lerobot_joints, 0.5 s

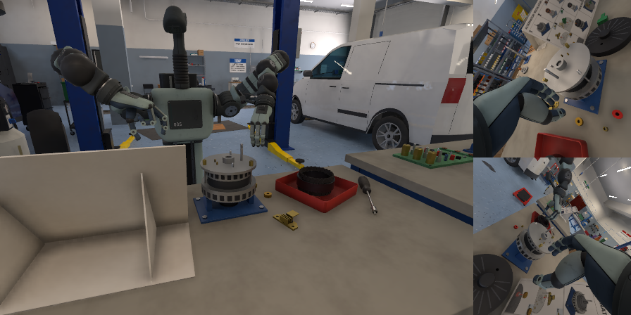R joints 135 35 43 77 8 -62 -83, 551 -139 242, 3 21 -98, 11 97 22, 53, tips 13 7 104, 20 72 105, 6 72 106, -8 34 55. L joints 149 41 40 110 36 -17 -51, 513 175 182, 0 -1 -100, -83 55 -1, 18, tips 13 -24 105, 18 -54 106, 3 -55 105, -11 -55 102. Torso joints 621. Base. Camera 1193 -116 384, -90 30 -33, 31 95 1
{"right_j1.pos": 134.7, "right_j2.pos": 34.9, "right_j3.pos": 42.7, "right_j4.pos": 76.6, "right_j5.pos": 8.4, "right_j6.pos": -62.0, "right_j7.pos": -83.4, "right_grip.pos": 66, "right_thumb_x.pos": 12.8, "right_thumb_y.pos": 6.6, "right_thumb_z.pos": 104.3, "right_index_x.pos": 19.9, "right_index_y.pos": 72.3, "right_index_z.pos": 105.4, "right_middle_x.pos": 5.5, "right_middle_y.pos": 72.3, "right_middle_z.pos": 105.6, "right_ring_x.pos": -8.3, "right_ring_y.pos": 33.9, "right_ring_z.pos": 55.2, "left_j1.pos": 148.8, "left_j2.pos": 41.4, "left_j3.pos": 40.5, "left_j4.pos": 109.7, "left_j5.pos": 36.0, "left_j6.pos": -17.1, "left_j7.pos": -51.0, "left_grip.pos": 22, "left_thumb_x.pos": 12.6, "left_thumb_y.pos": -24.1, "left_thumb_z.pos": 104.7, "left_index_x.pos": 17.9, "left_index_y.pos": -54.5, "left_index_z.pos": 105.6, "left_middle_x.pos": 3.1, "left_middle_y.pos": -54.8, "left_middle_z.pos": 105.2, "left_ring_x.pos": -10.6, "left_ring_y.pos": -55.3, "left_ring_z.pos": 102.2, "t1.pos": 621.0, "forward.pos": 0.0, "left.pos": 0.0, "turn_left.pos": 0.0}

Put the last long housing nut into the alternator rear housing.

{"right_j1.pos": 134.8, "right_j2.pos": 34.9, "right_j3.pos": 42.8, "right_j4.pos": 76.5, "right_j5.pos": 8.4, "right_j6.pos": -62.1, "right_j7.pos": -83.3, "right_grip.pos": 66, "right_thumb_x.pos": 12.8, "right_thumb_y.pos": 6.8, "right_thumb_z.pos": 104.3, "right_index_x.pos": 19.9, "right_index_y.pos": 72.7, "right_index_z.pos": 105.4, "right_middle_x.pos": 5.1, "right_middle_y.pos": 72.4, "right_middle_z.pos": 105.1, "right_ring_x.pos": -8.8, "right_ring_y.pos": 33.6, "right_ring_z.pos": 54.5, "left_j1.pos": 141.3, "left_j2.pos": 44.5, "left_j3.pos": 35.9, "left_j4.pos": 126.3, "left_j5.pos": 38.2, "left_j6.pos": 11.3, "left_j7.pos": -32.9, "left_grip.pos": 22, "left_thumb_x.pos": 13.0, "left_thumb_y.pos": -24.0, "left_thumb_z.pos": 104.7, "left_index_x.pos": 17.9, "left_index_y.pos": -54.3, "left_index_z.pos": 105.6, "left_middle_x.pos": 3.9, "left_middle_y.pos": -54.5, "left_middle_z.pos": 105.4, "left_ring_x.pos": -10.5, "left_ring_y.pos": -54.8, "left_ring_z.pos": 102.3, "t1.pos": 619.8, "forward.pos": 0.1, "left.pos": 0.0, "turn_left.pos": 0.0}
